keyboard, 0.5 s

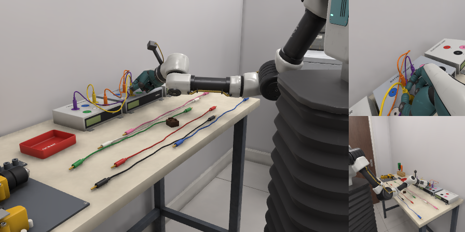R -162 322 1209, -81 59 -2, -3 -1 100, 1, tips 19 35 107, 19 56 108, 6 45 63, -10 43 56, -22 42 51. Base. Camera 390, 0 33 94, 100 1 0

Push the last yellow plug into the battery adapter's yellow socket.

> a1 r4 z2 thumb -2 -30 20 index -6 27 22
